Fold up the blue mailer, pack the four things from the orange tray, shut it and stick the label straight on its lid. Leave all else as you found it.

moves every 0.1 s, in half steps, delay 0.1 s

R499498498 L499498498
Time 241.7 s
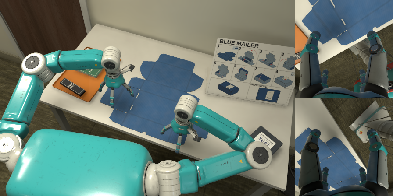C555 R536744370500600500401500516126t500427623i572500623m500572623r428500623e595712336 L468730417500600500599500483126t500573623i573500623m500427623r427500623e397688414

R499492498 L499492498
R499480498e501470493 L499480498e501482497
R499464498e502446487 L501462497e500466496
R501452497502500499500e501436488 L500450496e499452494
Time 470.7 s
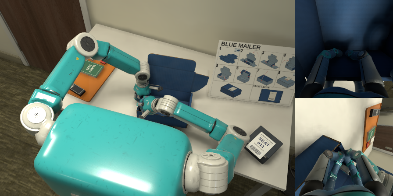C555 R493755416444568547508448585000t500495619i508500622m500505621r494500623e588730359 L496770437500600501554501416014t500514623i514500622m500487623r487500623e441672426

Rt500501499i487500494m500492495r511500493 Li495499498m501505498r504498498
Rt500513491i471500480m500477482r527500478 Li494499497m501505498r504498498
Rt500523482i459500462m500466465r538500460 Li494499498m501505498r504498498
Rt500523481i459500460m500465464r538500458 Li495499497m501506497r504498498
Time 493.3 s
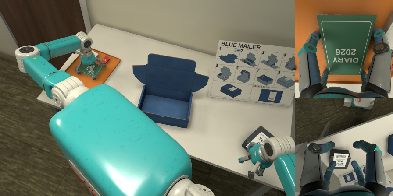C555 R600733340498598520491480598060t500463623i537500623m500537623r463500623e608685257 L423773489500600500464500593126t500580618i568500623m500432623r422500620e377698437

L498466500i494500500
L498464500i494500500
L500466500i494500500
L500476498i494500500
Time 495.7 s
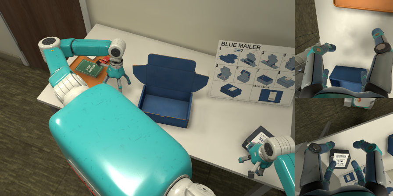C555 R600733340498598520491480598060t500463623i537500623m500537623r463500623e608685257 L467748437484596477453513587126t500580618i532500623m500430623r422500620e407702457

L596490460506496500500i496500500e615498534
L599494468510496494500i496500500e611494524
L603494474512494490500i496500500e608504512
L603496476514494489500i496500500
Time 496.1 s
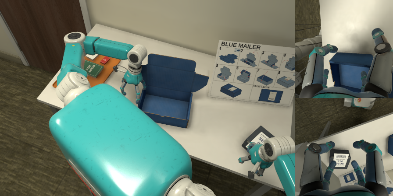C555 R600733340498598520491480598060t500463623i537500623m500537623r463500623e608684257 L488747429485597481450509586126t500580618i528500623m500430623r422500620e432702462

L601496478515496487500i496500500
L603496478515496487500i496500500e596492494
L603496478515494487500i496500500e596480490
L597502478514494489500i496500500e591490481
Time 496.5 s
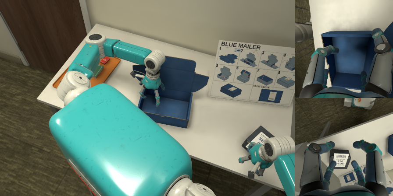C555 R600733340498598520491480598060t500463623i537500623m500537623r463500623e608685257 L514747424495600493447503585126t500580618i523500623m500430623r422500620e453702461

L581522481512496490500i496500500
L559540486510498492500i496500500
L528558493i496500500
L506570498i496500500
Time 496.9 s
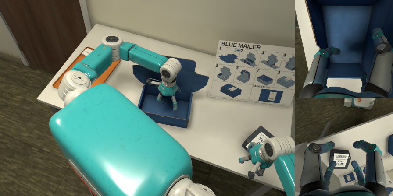C555 R600733340498598520491480598060t500463623i537500623m500537623r463500623e608684257 L527753422499600500445500584126t500580618i519500623m500430623r422500620e465705456

L498576500i496500500
L498568498i496500500
L498548498i496500500
L498532498i495500500
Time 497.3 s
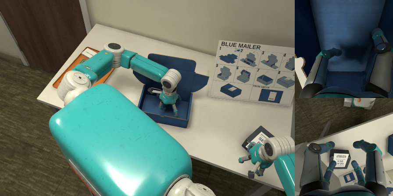C555 R600733340498598520491480598060t500463623i537500623m500537623r463500623e608685257 L527770422499600500445500584126t500580618i514500623m500430623r422500620e463713454

L500522500i495500500
L498514500i495500500
Li495500500
Li495500500
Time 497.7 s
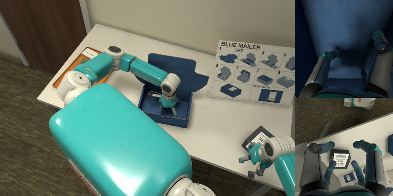C555 R600733340498598520491480598060t500463623i537500623m500537623r463500623e608685257 L527774422499600500445500584126t500580618i509500623m500430623r422500620e463714453

L500498500i495500500
Lt500495503i498500499m500503501r501500501
Lt500478506i491500494m500513503r510500504
Lt500481505i497500500m500506501r504500503
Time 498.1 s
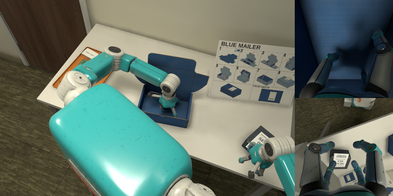C555 R600733340498598520491480598060t500463623i537500623m500537623r463500623e608685257 L527774422500600500445500584126t500574621i504500622m500433624r424500621e463714453

Lt500486502m500504499r504500502
Lt500500499i527500508m500498499r509500501
Lt500511499i563500503m500490499r501500500
Lt500517497i573500495m500483496r492500496
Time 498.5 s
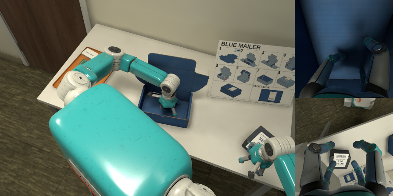C555 R600733340498598520491480598060t500463623i537500623m500537624r463500623e608684257 L527774422500600500445500584112t500562623i510500625m500437624r431500624e463714453

Li573500486
L496504498t500509496i559500476
Lt500505498i521500490
Li499500500
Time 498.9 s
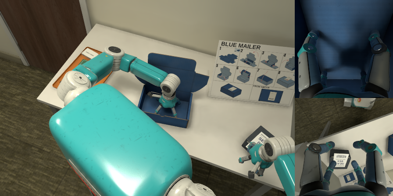C555 R600733340498598520491480598060t500463623i537500623m500537623r463500623e608685257 L527774422500600500445500584126t500578620i588500614m500421620r422500620e463715453

Li489500507
Lt500499500
hold
L498480500
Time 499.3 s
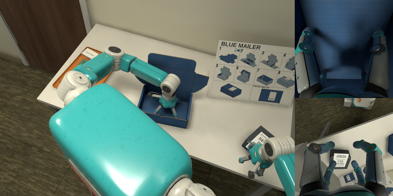C555 R600733340498598520491480598060t500463623i537500623m500537623r463500623e608685257 L527774422500600500445500584126t500580619i580500619m500421620r421500620e463714453

L498440500
L498406500
L494394500
L478404503496496504500
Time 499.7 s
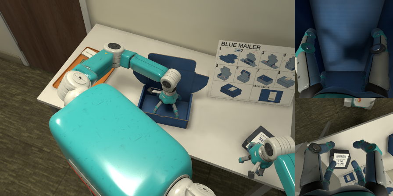C555 R600733340498598520491480598060t500463623i537500623m500537623r463500623e608685257 L527760422500600500445500584126t500580619i579500619m500421620r421500619e464706456

L448430510492488510500
L433458513490486512500
L458482508494490508500
L488494502
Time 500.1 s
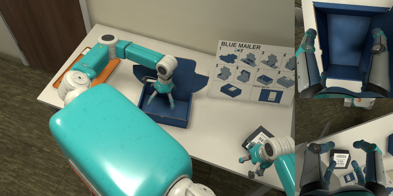C555 R600733340498598520491480598060t500463623i537500623m500537623r463500623e608685257 L517747424495600494439501579126t500580619i579500619m500421620r421500619e456702460

hold
hold
L456498508494492508500t500494503i493500503m500508503r506500503
L413498517487482516500t500489504i488500504m500513504r511500504
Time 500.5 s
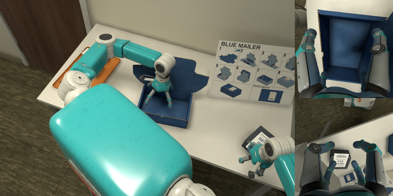C555 R600733340498598520491480598060t500463623i537500623m500537623r463500623e608685257 L516747424493600494438501578126t500579619i579500620m500421620r421500619e454702461

L395498522485478519500t500489503r511500503
L395498522483478519500t500492502i490500502m500510502r510500502
L397498522483478519500m500505500
L397500522485478517500t500498500i495500500m500504500r505500500
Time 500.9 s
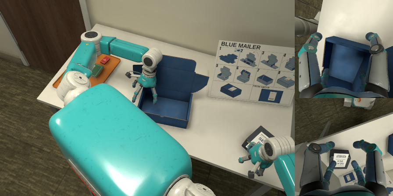C555 R600733340498598520491480598060t500463623i537500623m500537623r463500623e608685257 L493747428482596480426500567120t500567623i566500623m500434624r433500623e432700463

L397502526489478514500t500497500i496500500m500504500r505500500
L399502534492476510500i496500500m500504500r505500500
L406506544498476502500t500497500i497500500
L410510555504476494500t500497500
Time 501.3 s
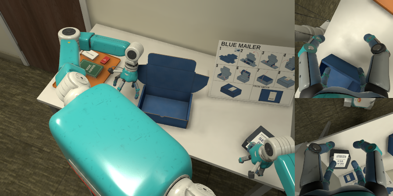C555 R600733340498598520491480598060t500463623i537500623m500537623r463500623e608685257 L471748434479593469415498553112t500564623i561500623m500439624r439500623e408691459

L416510561508476490500t500496500
L419510567510476488500i494500501m500505501r506500501
L427512573512476488500i499500500m500500499r501500500
L433510581514476493500t500496501i493500501m500507501r508500501
